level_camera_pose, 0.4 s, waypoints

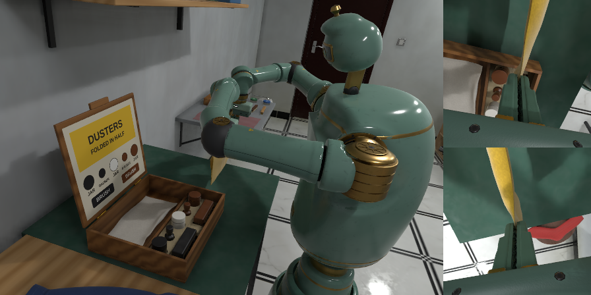R 91 468 1158, -5 100 1, -95 -5 31, 2. L 25 468 960, -5 100 3, 95 6 -31, 2. Base. Camera 688, 4 43 90, 100 -10 0
R523617539495600501405495531002 L506617490495600503595506469002 B500500500

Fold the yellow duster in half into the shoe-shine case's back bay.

R505616524491600503405490531000 L489616475490599504595511469000
